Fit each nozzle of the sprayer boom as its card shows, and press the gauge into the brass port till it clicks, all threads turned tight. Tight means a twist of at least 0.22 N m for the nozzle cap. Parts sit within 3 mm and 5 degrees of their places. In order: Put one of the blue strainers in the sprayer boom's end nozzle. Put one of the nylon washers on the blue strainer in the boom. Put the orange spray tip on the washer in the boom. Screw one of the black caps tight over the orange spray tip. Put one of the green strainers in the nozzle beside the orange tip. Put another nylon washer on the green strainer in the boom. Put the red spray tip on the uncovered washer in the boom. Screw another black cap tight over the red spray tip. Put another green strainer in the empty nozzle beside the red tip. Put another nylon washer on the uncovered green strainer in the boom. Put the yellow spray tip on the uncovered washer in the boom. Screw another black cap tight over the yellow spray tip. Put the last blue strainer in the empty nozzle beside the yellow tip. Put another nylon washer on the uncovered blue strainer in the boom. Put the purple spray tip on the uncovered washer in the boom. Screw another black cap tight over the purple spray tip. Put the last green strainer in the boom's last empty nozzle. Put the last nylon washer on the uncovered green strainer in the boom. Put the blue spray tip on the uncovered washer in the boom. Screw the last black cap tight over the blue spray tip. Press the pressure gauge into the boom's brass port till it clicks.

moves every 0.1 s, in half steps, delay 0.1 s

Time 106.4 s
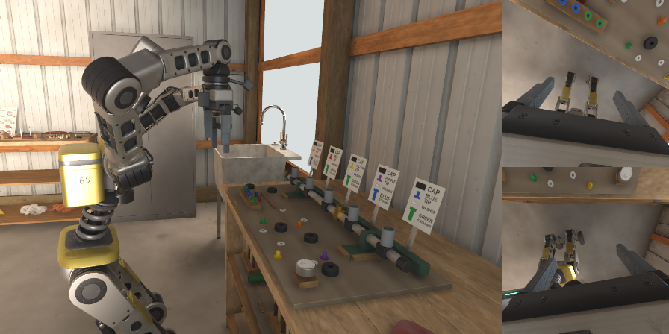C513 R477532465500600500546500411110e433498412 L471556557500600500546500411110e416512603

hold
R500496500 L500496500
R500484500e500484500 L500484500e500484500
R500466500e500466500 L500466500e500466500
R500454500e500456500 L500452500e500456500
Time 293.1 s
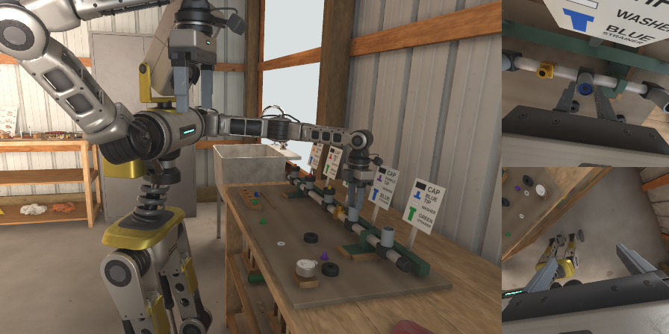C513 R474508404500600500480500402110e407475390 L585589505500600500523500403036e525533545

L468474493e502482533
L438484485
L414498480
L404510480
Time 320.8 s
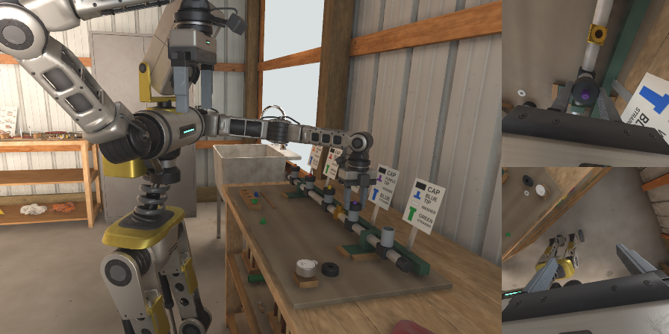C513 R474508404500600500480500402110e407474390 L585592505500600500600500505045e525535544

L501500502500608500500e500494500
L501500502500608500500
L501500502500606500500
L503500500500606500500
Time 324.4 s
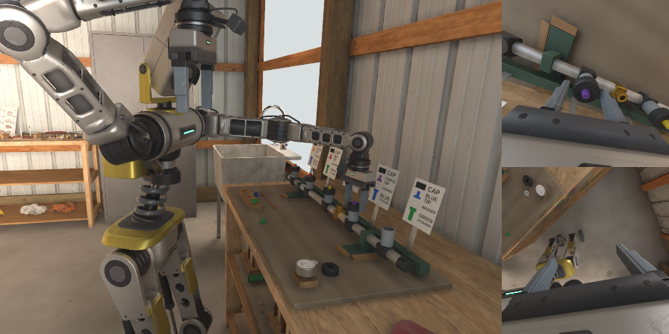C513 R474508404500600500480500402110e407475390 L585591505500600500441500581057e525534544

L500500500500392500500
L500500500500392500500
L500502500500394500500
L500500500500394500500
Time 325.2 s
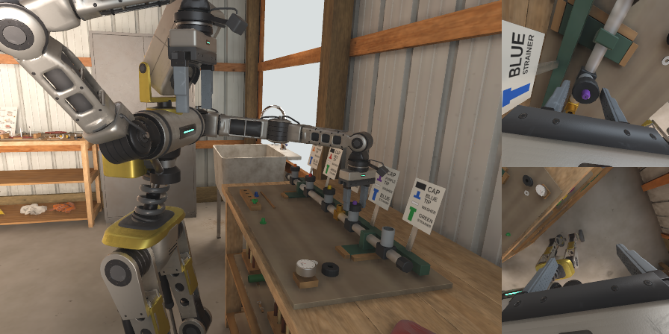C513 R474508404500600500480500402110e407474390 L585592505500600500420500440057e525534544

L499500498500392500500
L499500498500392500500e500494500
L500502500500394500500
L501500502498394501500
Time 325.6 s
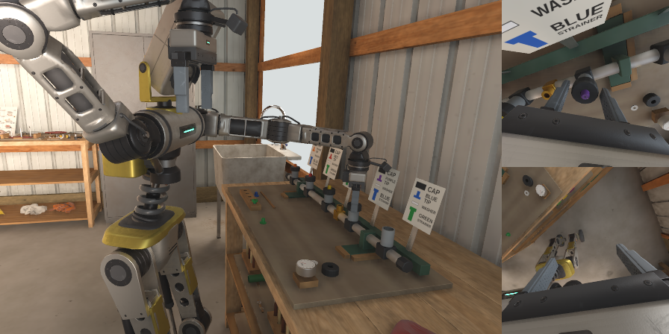C513 R474508404500600500480500402110e407475390 L585592505500600501487501401057e525534544

L500500500498392501500
L500500500500392500500
L500500500502394499500
L500500500500394500500e498498504
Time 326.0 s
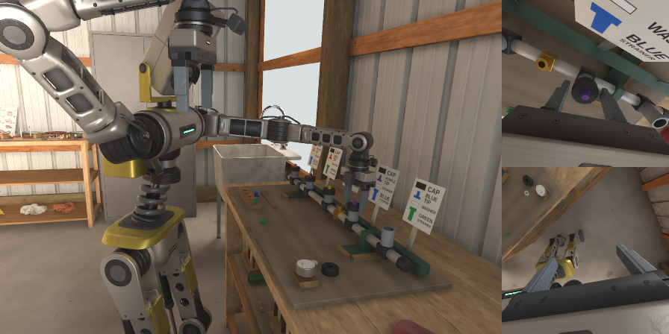C513 R474508404500600500480500402110e407475390 L585592505500600500562500421057e525535544

L500500500500392500500
L500500500500392500500
L499500498500392500500
L500500500500394500500
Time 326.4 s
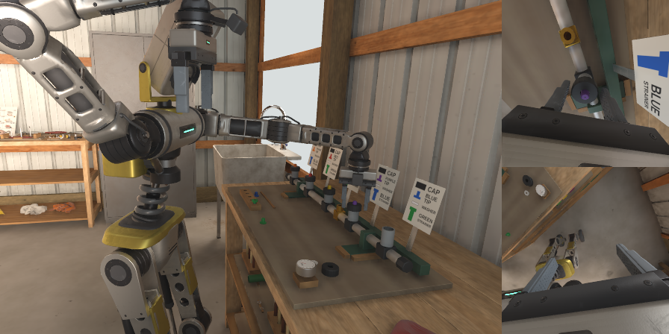C513 R474508404500600500480500402110e407474390 L585592505500600500599500489057e525535544

L500500500500400500500e498496504
L500500500500436500500
hold
L500500500
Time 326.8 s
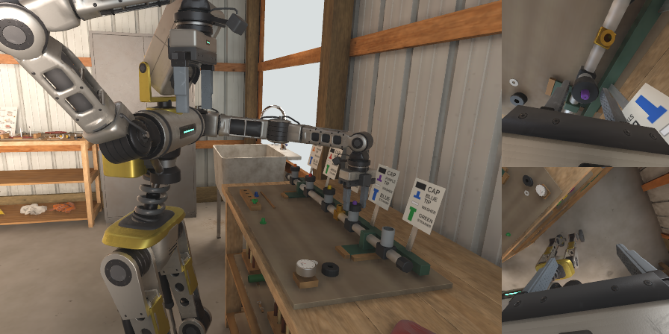C513 R474508404500600500480500402110e407474390 L585592505500600500589500545057e525534544

L500500500500500500500
hold
hold
L500500500500500500481
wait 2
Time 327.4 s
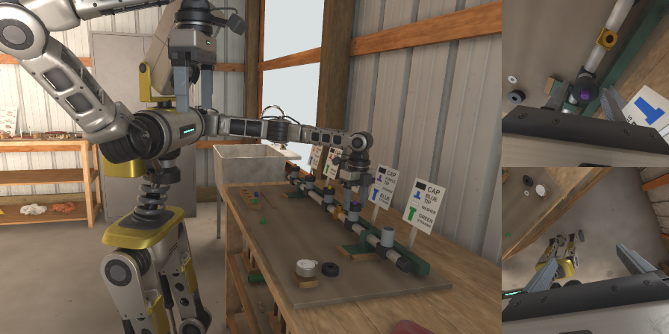C513 R474508404500600500480500402110e407474390 L585592505500600500589500545045e525534544

hold
L500500500500508500500
L500500500500544500500
L500500500500584500490
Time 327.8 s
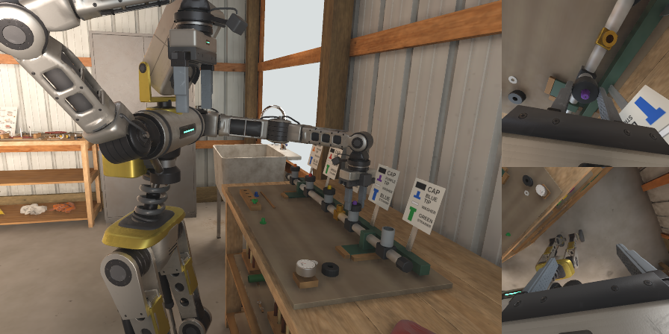C513 R474508404500600500480500402110e407474390 L585592505500600500592500540045e525535544

L500500500500604500500
L500500500500608500500
L501500502500608500500e500494500
L501500502500606500500
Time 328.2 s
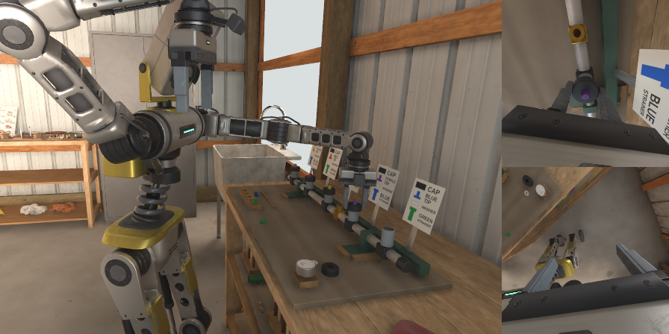C513 R474508404500600500480500402110e407474390 L585592505500600500594500466045e525535544

L501500502500606500500
L503500500500608500500
L503500500500608500500
L503500500500608500500
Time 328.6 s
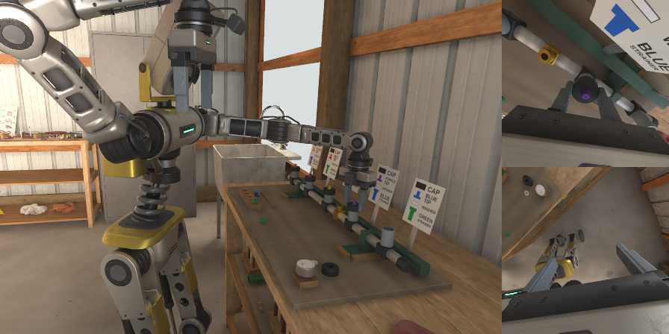C513 R474508404500600500480500402110e407474390 L585592505500600500542500409045e525535544

L503500500500608500500e500490500
L503500500500606500500
L502500499500606500500
L502500499500608500500
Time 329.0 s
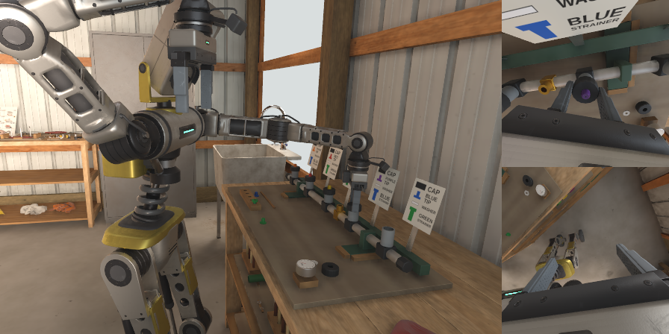C513 R474508404500600500480500402110e407475390 L585592505500600500465500406045e525534544

L502500499500608500500
L502498499500608500500
L502498499500608500500
L502498499500608500500e502494496
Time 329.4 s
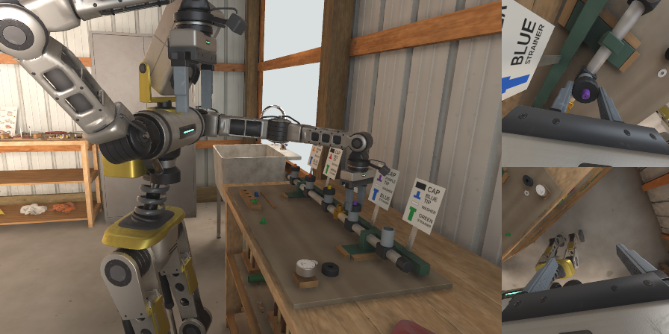C513 R474508404500600500480500402110e407475390 L585592505500600500408500460045e525534545

L502498499500606500500
L502498499500606500500
L502498499500608500500
L502498499500608500500
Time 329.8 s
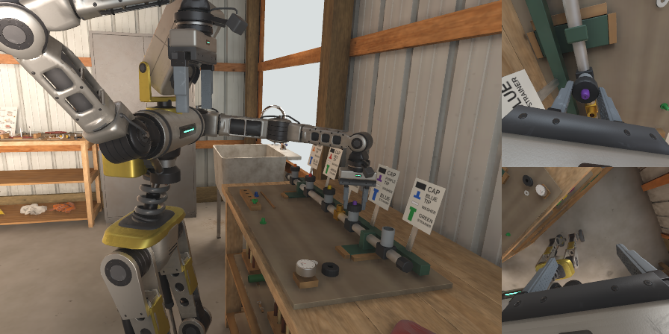C513 R474508404500600500480500402110e407474390 L585592505500600500407500537045e525534545

L502498499500608500500e502494496
L500498500500608500500
L500498500500608500500
L500498500500606500500
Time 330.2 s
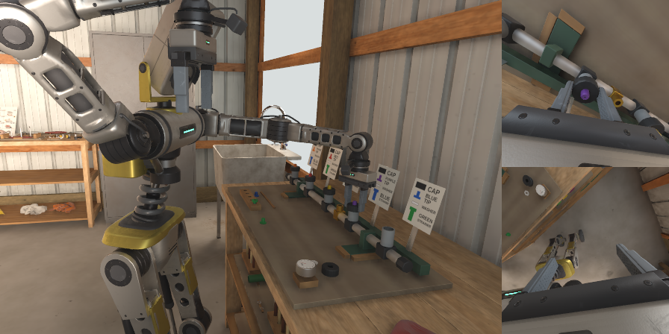C513 R474508404500600500480500402110e407474390 L585592505500600500461500592045e525534545

L500498500500606500500
L500498500500600500500e500494500
L500498500500564500500
L500498500500524500500
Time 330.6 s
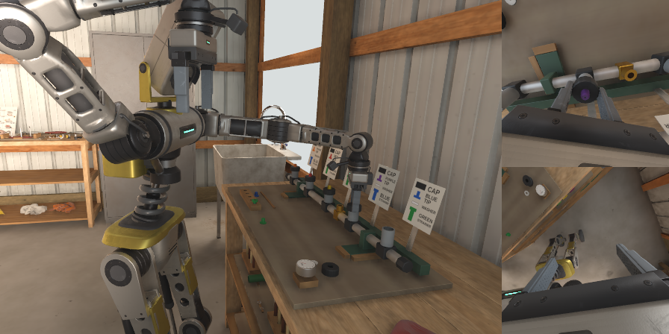C513 R474508404500600500480500402110e407475390 L585592505500600500533500594045e525533545

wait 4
L500496500
hold
hold
L500496500500454500512
